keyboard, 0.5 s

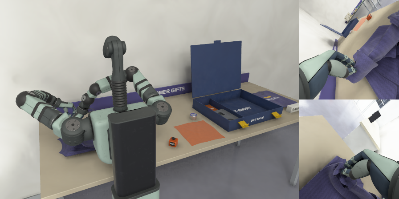R -413 677 1107, 8 100 3, -91 9 -41, 2, tips 12 26 105, 18 40 105, 3 41 106, -10 39 103. L -501 675 1303, 22 97 9, -88 24 -40, 2, tips 14 -31 105, 21 -45 105, 5 -45 106, -11 -41 103. Base. Camera 813, 0 40 92, 100 1 0

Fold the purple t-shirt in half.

R> a22 f57 s10 i1 l3 x2 L> a22 f57 s9 i2 l4 x2
